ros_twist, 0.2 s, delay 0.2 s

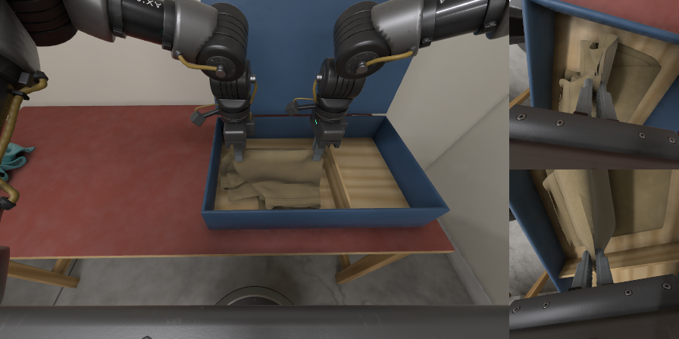R 493 -170 173, -6 0 -100, 100 2 -6, 8. L 492 42 173, -6 -1 -100, 100 2 -6, 8. Base. Head 0 52. Camera 125 0 577, 62 0 -79, 0 -100 0

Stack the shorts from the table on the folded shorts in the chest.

right_twist: {linear: {x: 0.076, y: 0.001, z: -0.060}, angular: {x: 0.00, y: 0.03, z: 0.00}}
right_gripper: {position: 0.007}
left_twist: {linear: {x: 0.078, y: 0.001, z: -0.059}, angular: {x: -0.02, y: 0.04, z: -0.01}}
left_gripper: {position: 0.006}
cmd_vel: {linear: {x: 0.000, y: 0.000}, angular: {z: 0.00}}
head: {pan: 0.00, tilt: 0.00}
